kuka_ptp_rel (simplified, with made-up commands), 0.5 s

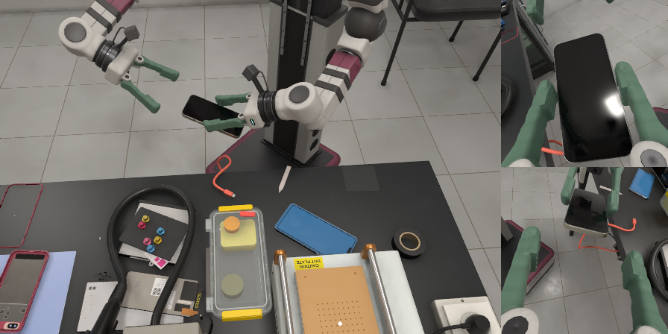R joints 35 7 34 -118 97 -121, 412 -28 128, -36 78 -51, 91 42 0, 95. L joints -9 8 75 -96 63 -106, 360 87 91, 40 -83 -39, -90 -43 -1, 69. Torso joints 840. Camera 813 581 755, -46 -40 -79, -65 76 0

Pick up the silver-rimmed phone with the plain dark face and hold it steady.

R: PTP_REL {A1 -1.03, A2 -6.84, A3 -3.98, A4 -4.32, A5 -6.50, A6 -1.90}
R: GRIP(86.5)
L: PTP_REL {A1 0.02, A2 -0.07, A3 0.03, A4 -0.14, A5 -0.04, A6 0.07}
L: GRIP(59.6)
